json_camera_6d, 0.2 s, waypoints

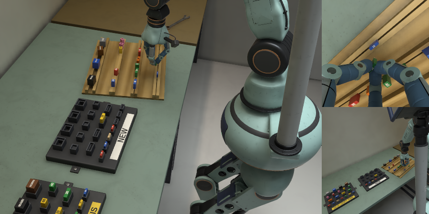R -25 -165 1390, -7 74 66, -96 14 -25, 0, tips 0 -13 145, 5 2 145, -4 3 146. Base. Camera 864, 7 -76 -65
{"arm": {"position": [-0.025, -0.165, 1.390], "rotation": [0.276, 0.653, -0.705, -0.959, 0.137, -0.248], "gripper": 0.000, "thumb": [0.000, -0.013, 0.145], "index": [0.005, 0.002, 0.145], "middle": [-0.004, 0.003, 0.146]}, "base": [0.000, 0.000, 0.000]}

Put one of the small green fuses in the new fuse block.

{"arm": {"position": [-0.037, -0.148, 1.361], "rotation": [0.572, 0.579, -0.580, -0.818, 0.352, -0.456], "gripper": 0.038, "thumb": [0.000, 0.014, 0.126], "index": [-0.028, -0.017, 0.112], "middle": [0.029, -0.017, 0.112]}, "base": [0.000, 0.000, 0.000]}
